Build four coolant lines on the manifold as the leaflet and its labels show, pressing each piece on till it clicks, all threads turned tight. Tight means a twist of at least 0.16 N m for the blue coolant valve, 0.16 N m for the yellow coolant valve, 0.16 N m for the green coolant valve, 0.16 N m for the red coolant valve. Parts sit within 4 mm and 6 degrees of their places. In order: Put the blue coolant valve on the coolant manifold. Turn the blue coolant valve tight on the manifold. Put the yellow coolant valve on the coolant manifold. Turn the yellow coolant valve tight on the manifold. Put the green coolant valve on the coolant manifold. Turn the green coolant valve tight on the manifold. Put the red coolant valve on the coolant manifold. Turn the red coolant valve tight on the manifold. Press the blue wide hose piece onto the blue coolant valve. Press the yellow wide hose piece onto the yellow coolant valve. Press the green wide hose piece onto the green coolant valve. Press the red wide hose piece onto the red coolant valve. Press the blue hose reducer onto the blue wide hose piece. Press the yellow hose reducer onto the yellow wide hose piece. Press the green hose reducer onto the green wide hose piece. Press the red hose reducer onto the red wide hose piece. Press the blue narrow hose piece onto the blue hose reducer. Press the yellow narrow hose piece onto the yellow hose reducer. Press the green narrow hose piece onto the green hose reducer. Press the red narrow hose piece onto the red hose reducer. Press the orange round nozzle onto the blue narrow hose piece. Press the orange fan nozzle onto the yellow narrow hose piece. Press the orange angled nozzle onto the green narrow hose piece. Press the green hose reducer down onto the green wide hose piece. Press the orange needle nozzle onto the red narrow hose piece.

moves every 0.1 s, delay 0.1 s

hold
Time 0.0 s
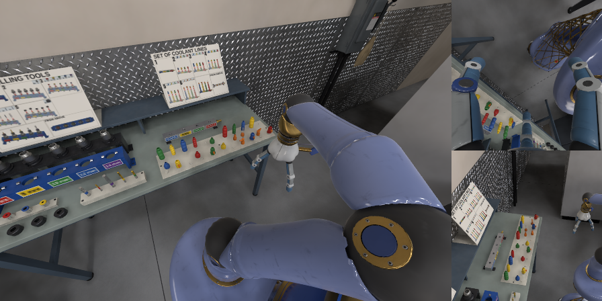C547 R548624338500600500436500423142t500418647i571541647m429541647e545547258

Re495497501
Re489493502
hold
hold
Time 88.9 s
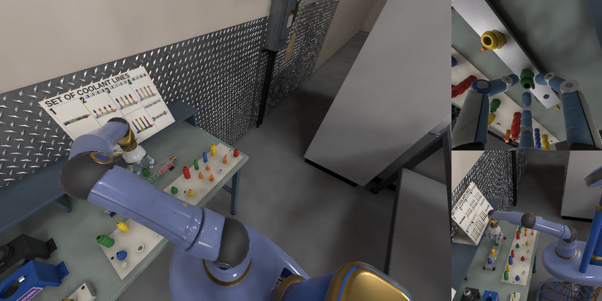C547 R404664367500600500519500598034t500475646i522512646m479512647e436573298

R500500500500443501500
R500499500500445501500e509492508
R500499500500445500500
R500499500500444500500
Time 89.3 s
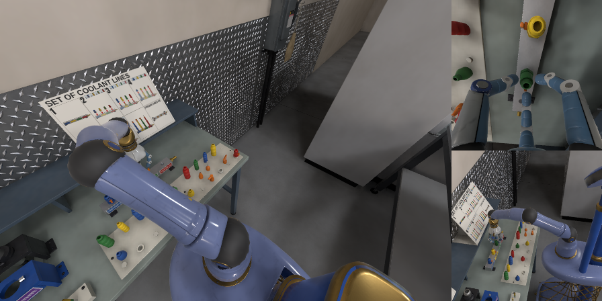C547 R404664367500600500442500582034t500475646i522512646m479512647e440569302

R500499500500443501500
R501499500500444501500
R500500500500444500500e508494508
R500500500500443500500
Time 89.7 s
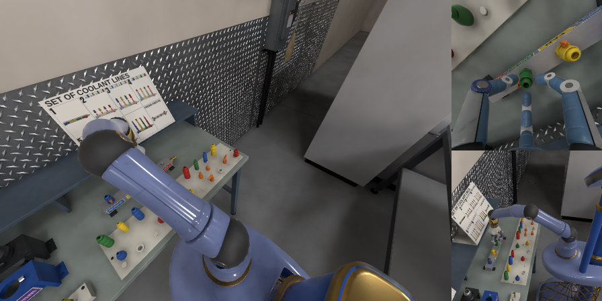C547 R404663367500600500401500515034t500475646i522512646m479512647e445565306

R500500500500444500500
R500499500500444501500
R500499500501444501500
R500500500501443500500e509497508
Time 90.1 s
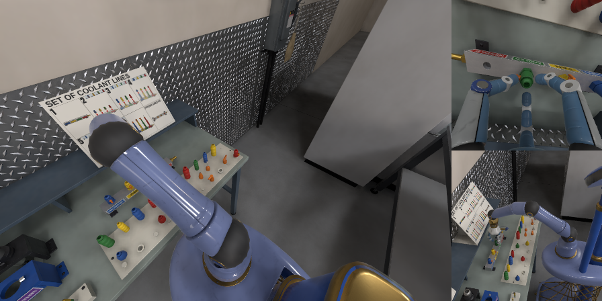C547 R404664367500600500421500439034t500475646i522512646m479512647e449564310

R500499500500444500500
R500499500500445500500
R501501501500451500500
R501504500500459500500t500502500i498499500m503499500
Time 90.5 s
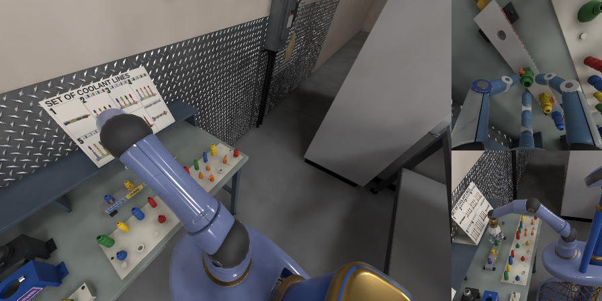C547 R404664367500600500490500401034t500475646i522512646m479512647e453562315

R500509499500473500500t500504500i496498500m505498500
R500512500500484501500e498504503
R500509500500493501500t500504501i496498501m504498500
R500503500500498500500t500500501i499500500m501499499
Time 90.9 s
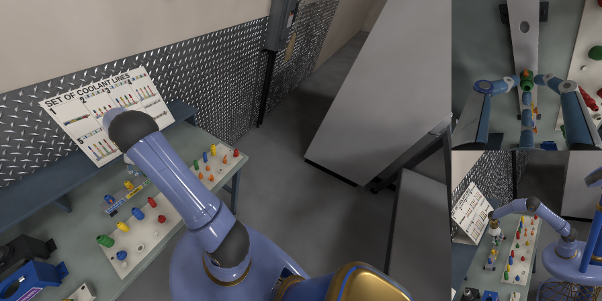C547 R404667367500600500533500406027t500479646i519511646m482510647e454563317

R500500500t500505497i492495496m509495495
Rt500509495i488493493m513492493
Rt500504498i494496497m508496497
Rt500506498i490494495m511494495
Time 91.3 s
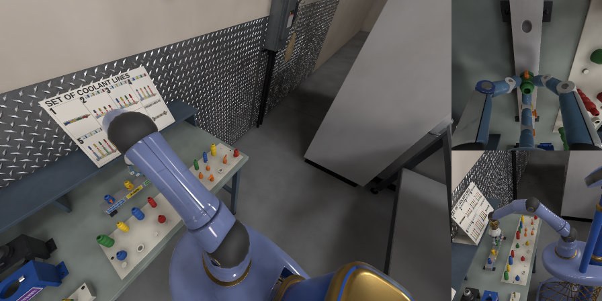C547 R404668367500600500535500406021t500481645i517510646m485509646e454563318

R500499500500502500500t500511495i484491491m516491491
R500499500500512500500m518490490
R500499500500524500500m517491490
R501499500500539500500m515490491
R501499501500552500500i483493491
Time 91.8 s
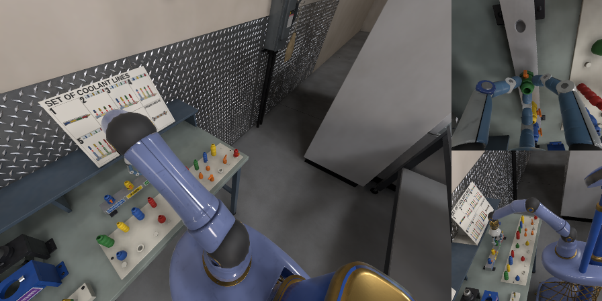C547 R404668367500600500518500402020t500482645i517508645m486509645e453563317

R501500500500558500500t500513494i481492490m517488489
R501500500500558499500t500514493i479491488m519487487e487504487
R501500500499558499500t500515493i478490488m520487487
R501500500500558499500t500514493i479491488
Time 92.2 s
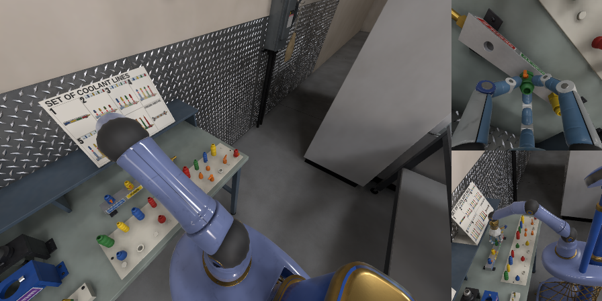C547 R404668367500600500444500417019t500482645i516508645m486509645e449564312

R501500499500558500500m519487487
R501500499500558500500e488506487
R501500499499558500500
R500500499499559499500
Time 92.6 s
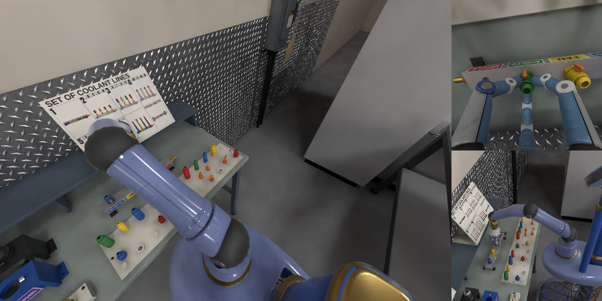C547 R405668367500600500401500486019t500482645i516509645m486509645e445567308

R500500498500558499500
R500500498500559499500e488509487
R500500498500559500500
R500500498500559500500
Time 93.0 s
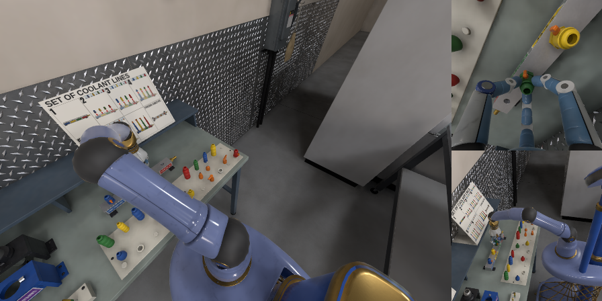C547 R405668367500600500424500565019t500482645i516509645m486509645e440570303

R500500498500558500500
R499501498499558500500e489512490
R499501498499558500500
R499501498500558499500
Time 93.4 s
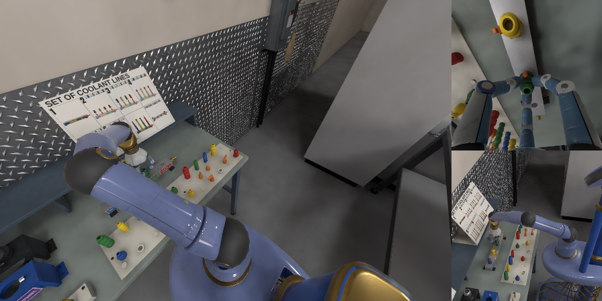C547 R405668367500600500498500600019t500482645i516509645m486509645e436574299

R499501499500559499500
R499501499500558500500e490514491
R499501499500558500500
R499501499500559500500
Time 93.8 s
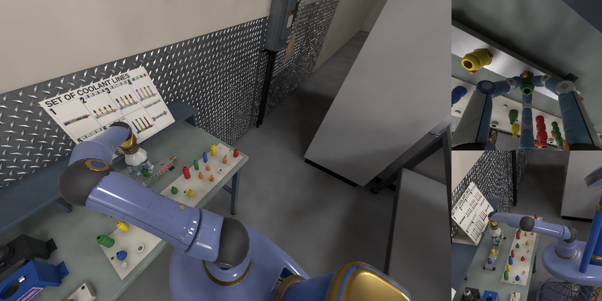C547 R404668367500600500573500569019t500482645i516509645m486509645e432579296

R499501499499559500500i479492488m519486487
R499501499499559499500e492514494
R499501500499558499500
R499501500500558499500
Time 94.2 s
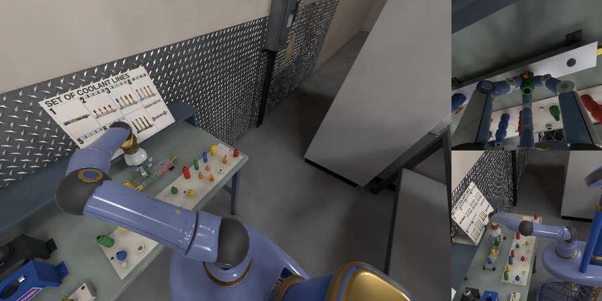C547 R404668367500600500600500491019t500482645i516509645m486509645e429584293

R499501500500559499500e494513495
R499501500500556499500i478491487m519485486
R500501499500547500500
R500501500500534500500e497508497
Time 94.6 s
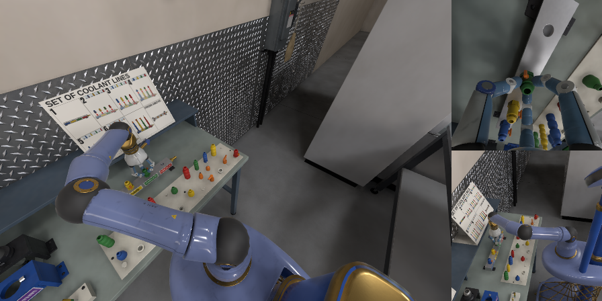C547 R404668367500600500560500420019t500482645i516509645m486509645e426589291

R500501500500518500500m520486486
Rt500515493i477492487m521486486
R500501500499501500500t500515492m521485485
hold
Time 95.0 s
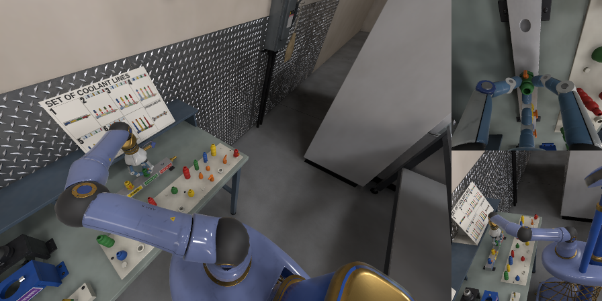C547 R404668367500600501532501405019t500482645i516509645m486508645e425591291

hold
Rt500512495i482493491m516489490
R500500500t500504498i494498497m506496497
Rt500499500i501500500m499500500
R500499500500499500500t500499500i501501500m499500500
R500495499500496500500t500498500i501501500m499501500
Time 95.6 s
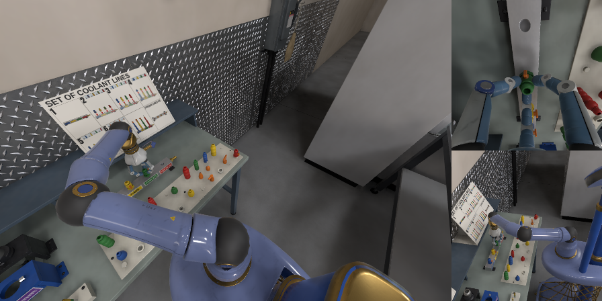C547 R404668367500600500532500405022t500480645i518509645m484509646e426591291

R500491499500491500500t500498500i501501500m498501500
R500490499500483500500
R501493500500474500500m498501500
R501497501500461500500t500498500i502501500m497502500e504492501
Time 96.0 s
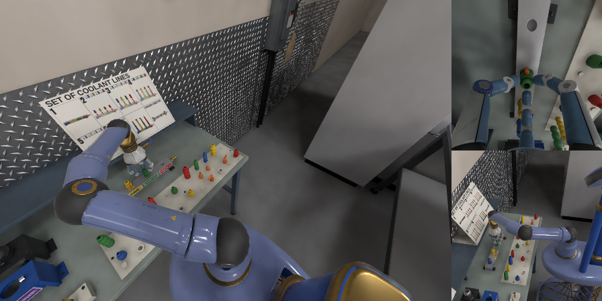C547 R404665367500600500549500413026t500478645i519510646m483510646e426588291

R500499500500451501500t500498501i502502501m497502501
R500499500500445501500t500498501i502502501m497502501
R500499500500444501500t500498501e505490503
R500499500501444501500
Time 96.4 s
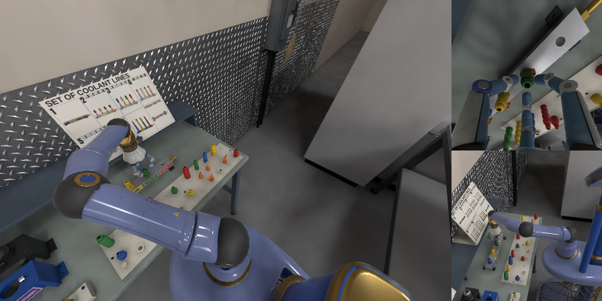C547 R404664367500600500594500465032t500476646i521512646m480512646e429584292

R500500500501444501500
R501500500500443500500i501500500m499500500
R501499500500444500500e507490506
R500499500500444501500
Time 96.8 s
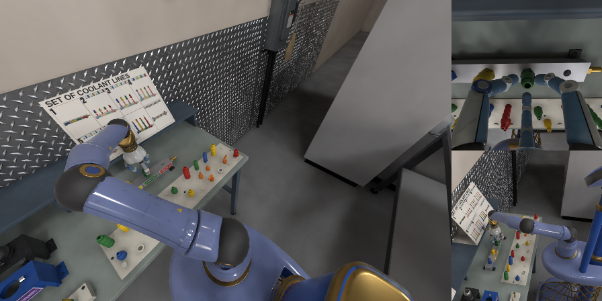C547 R404665367500600500590500543033t500475647i521512646m479512646e431579294

R500499500500444501500
R500499501500444500500
R500500500500444500500e508490507
R500500500500444501500
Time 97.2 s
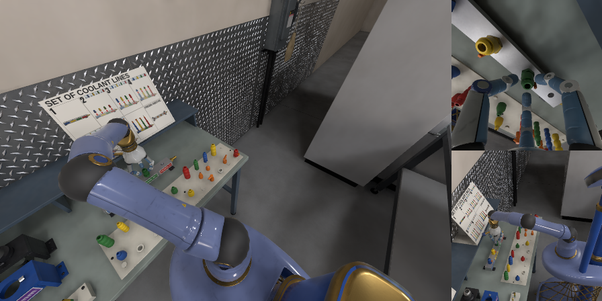C547 R404664367500600500531500595034t500475647i522512646m478512646e435574297

R500499500500444501500
R500499500500444500500e509491508
R500499500500444500500
R500500500500444500500
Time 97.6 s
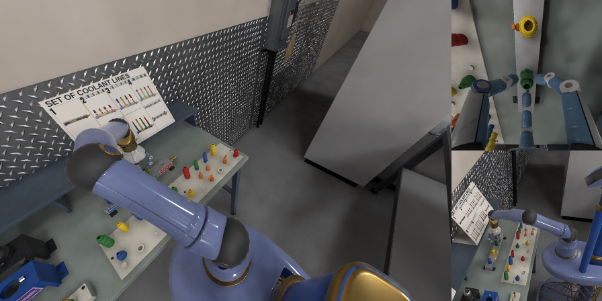C547 R404665367500600500454500589034t500475647i522512646m478512646e439570301

R501499500500445501500e509492508
R501501500500451501500
R500503499500459500500t500503500i498499500m502499500
R500509500500472500500t500505500i496498500m504498500
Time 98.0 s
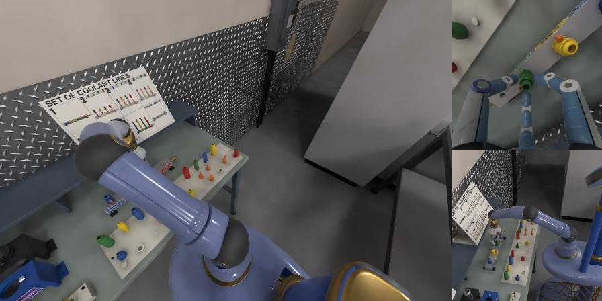C547 R404665367500600500406500534034t500475647i522512646m478512646e442567304

R500512500500484500500t500505500i496498500m504498500
R500509500500493500500t500504500i496498500m504498500
R500504500t500503499i496498499m504498499
Rt500509496i489494494m512493494
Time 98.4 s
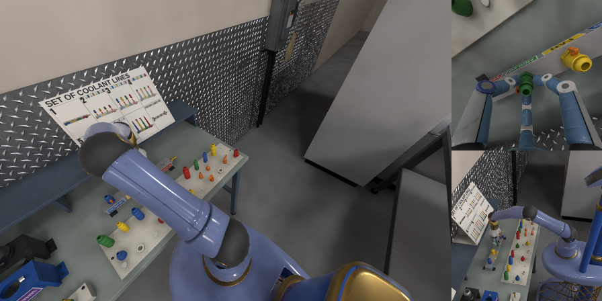C547 R404669367500600500401500513024t500480647i517510646m482510647e443568306

Ri490495495m511494494
Ri492495496m510494495
Rt500509496i491495495m511493494
R500499500500502500500t500510495i489493494m514492493
R500499500500512500500
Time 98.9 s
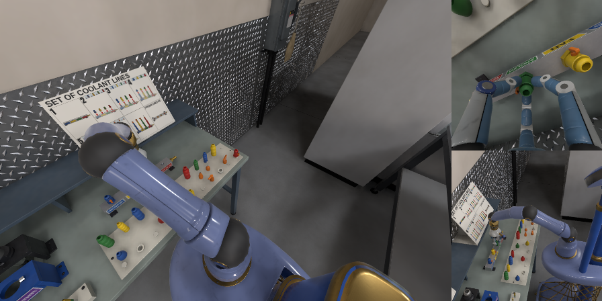C547 R404669367500600500401500514021t500482646i515509645m483509646e443568306

R500500500500524500500
R499500499500540500500i488494494m513491493
R499500499500552500500t500511495i486494493m513490492e489509489
R499500499500558500500t500513494i484493492m515488491
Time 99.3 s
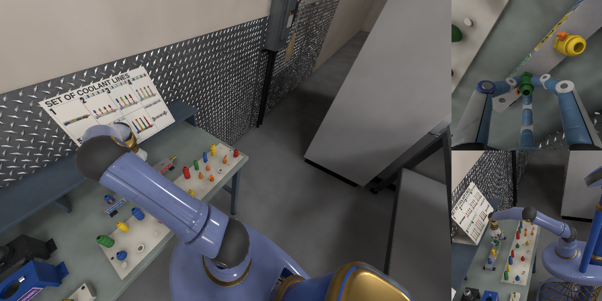C547 R404669367500600500415500553020t500482645i515508645m484510646e441569305

R499500500500559500500t500515493i482492490m518487489
R499500500500559500500i481491489m519487488
R499500500500560499500i482491490e488513490
R499500500499560499500m518487489
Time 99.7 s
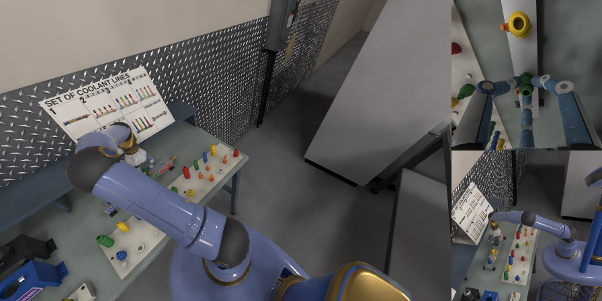C547 R404669367500600500484500599019t500483645i515508645m484510646e437573301

R499500501500559500500t500514493
R499500501500559500500i483492490e490513492
R499500501500559500500
R499500501500559499500
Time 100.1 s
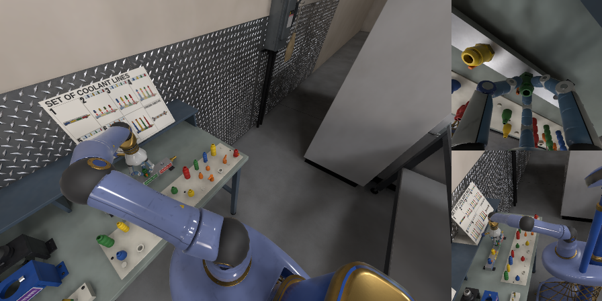C547 R404669367500600500563500577019t500483645i515508645m484510646e433578297

R500500501500560499500t500513494i484492491m517487489
R500501500500560499500e492513493
R500501500500559500500
R500501500500559500500
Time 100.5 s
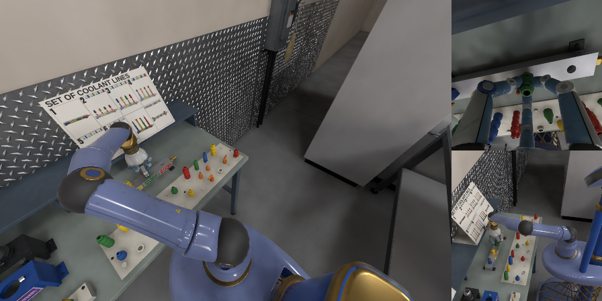C547 R404669367500600500600500503019t500483645i515509645m484510646e429583295

R500501500500560499500e494513494
R501501500500560499500
R501501500500557499500e494513494
R500501500500547499500
